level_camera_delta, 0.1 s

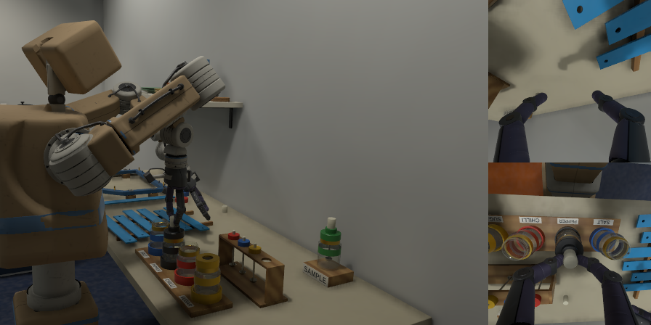R -174 380 1186, -2 100 5, -49 -5 87, 15, tips 0 -15 144, 0 16 145. L -105 427 1417, 52 85 7, -13 0 99, 72, tips 0 44 146, 0 -44 147. Base. Camera 527, 1 18 98, 100 -4 0

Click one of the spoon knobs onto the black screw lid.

R501499500500500500490t500499500i500501500 L500500500500500500499t500500500i500500500 B500500500
